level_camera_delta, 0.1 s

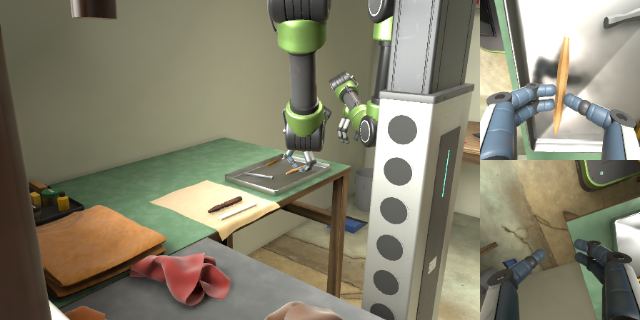R 441 428 1629, 0 100 0, -83 1 -55, 44, tips 0 -31 145, 12 30 147, -12 30 147. L 215 508 1473, 1 100 1, -70 0 72, 9, tips 0 13 129, 12 -13 131, -12 -13 131. Base. Camera 534, 0 30 95, 100 1 0

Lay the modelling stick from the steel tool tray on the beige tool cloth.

R500500500500500500499t500500500i500500499m500500499 L499496499500500500491t500496498i500503499m500503499 B500500500
